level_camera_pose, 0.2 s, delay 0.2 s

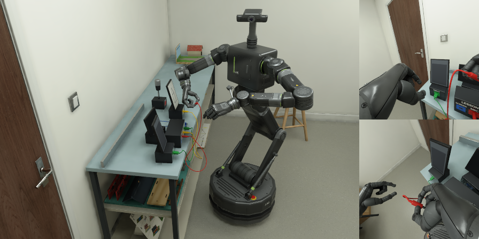R 66 805 1659, 74 50 -45, -67 47 -57, 1, tips 21 34 106, 22 56 108, 7 46 62, -10 44 56, -22 42 51. L 114 813 1525, -65 74 17, 66 44 61, 9, tips 15 -30 124, 15 -64 125, 6 -43 74, -10 -40 66, -22 -39 59. Base. Camera 1078, -2 47 88, 100 5 0
R517701665574550455433547443001t500500500i500500500m500500500r500500500l500500500 L529703631435574517566544561009t500500500i500500500m500500500r500500500l500500500 B500500500

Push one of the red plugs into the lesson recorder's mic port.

R526700666576552462437546437000t502511494i499489493 L531696621436575519573550547009t500501500r500500499
